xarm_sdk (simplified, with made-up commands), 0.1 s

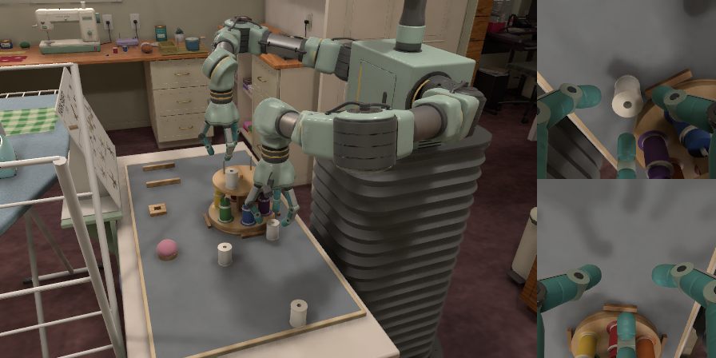R 450 -191 113, 0 0 -100, -91 42 0, 50, tips 0 -33 146, 29 17 146, -29 16 147. L 410 111 76, 0 0 -100, 100 0 0, 50, tips 0 33 146, 29 -17 146, -29 -16 146. Base. Camera 723 910 638, -31 -82 -48, -94 34 2
right.set_servo_cartesian([450.5, -191.1, 112.7, 179.9, 0.0, -115.0])
right.set_gripper_position(301)
right.move_thumb(0.0, -33.1, 146.5)
right.move_index(28.8, 16.7, 146.2)
right.move_middle(-28.7, 16.4, 146.7)
left.set_servo_cartesian([410.0, 111.4, 76.4, -179.8, 0.1, 90.1])
left.set_gripper_position(301)
left.move_thumb(0.0, 33.3, 146.5)
left.move_index(28.7, -16.5, 146.4)
left.move_middle(-28.7, -16.4, 146.4)
base.move(0.0, 0.0, 0.0)

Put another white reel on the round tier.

right.set_servo_cartesian([450.4, -191.4, 112.7, 179.9, 0.0, -115.0])
right.set_gripper_position(304)
right.move_thumb(0.0, -33.4, 146.6)
right.move_index(29.2, 16.9, 146.3)
right.move_middle(-29.5, 16.6, 146.3)
left.set_servo_cartesian([410.0, 111.2, 76.3, -180.1, 0.1, 90.1])
left.set_gripper_position(303)
left.move_thumb(0.0, 33.0, 146.4)
left.move_index(28.6, -16.6, 146.3)
left.move_middle(-28.8, -16.5, 146.3)
base.move(-0.1, 0.0, 0.0)
